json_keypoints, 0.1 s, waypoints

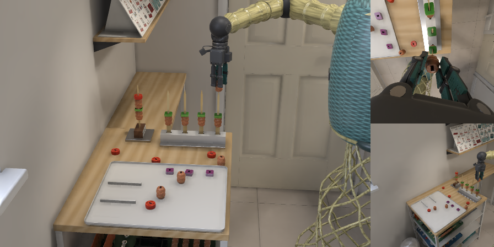R 629 -208 298, -1 0 -100, -24 -97 0, 31. Base. Camera 286 1757 1049, 22 -88 -43, -97 -24 0
{"arm": {"points": [629.8, -207.7, 417.6, 635.1, -182.9, 297.6, 623.1, -232.3, 297.6]}, "base": [0.0, 0.0, 0.000]}

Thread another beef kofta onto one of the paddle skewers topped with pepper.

{"arm": {"points": [627.0, -205.7, 407.6, 632.8, -184.9, 287.6, 622.6, -226.5, 287.6]}, "base": [0.2, 0.0, 0.000]}
